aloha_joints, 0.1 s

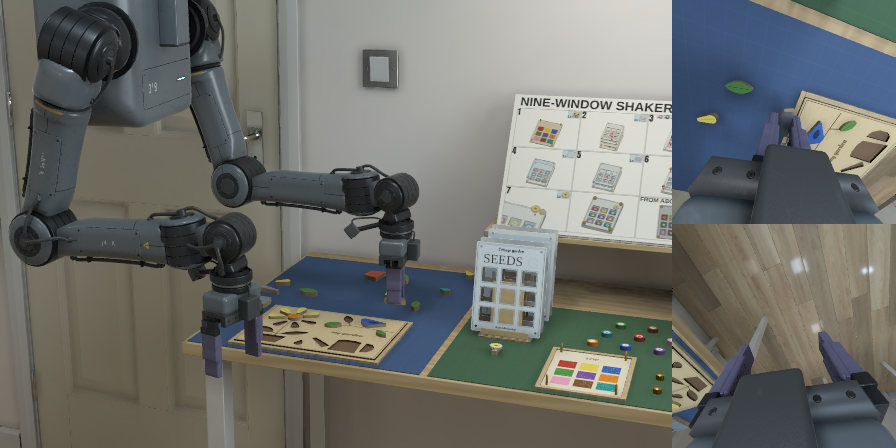R joints -22 -4 8 122 -3 -100 13, 300 -280 64, 0 0 -100, -34 -94 0, 94. L joints 13 -4 -13 83 -8 -98 20, 497 127 53, 0 1 -100, -2 -100 -1, 18. Torso joints 547. Base. Camera 835 -1777 720, -23 94 -26, 97 23 0
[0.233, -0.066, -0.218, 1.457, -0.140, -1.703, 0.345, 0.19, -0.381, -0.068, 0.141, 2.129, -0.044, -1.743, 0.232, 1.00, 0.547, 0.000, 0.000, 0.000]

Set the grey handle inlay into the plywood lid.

[0.253, -0.109, -0.259, 1.415, -0.302, -1.690, 0.130, 0.00, -0.381, -0.069, 0.142, 2.129, -0.044, -1.743, 0.230, 1.00, 0.547, 0.000, 0.000, 0.000]
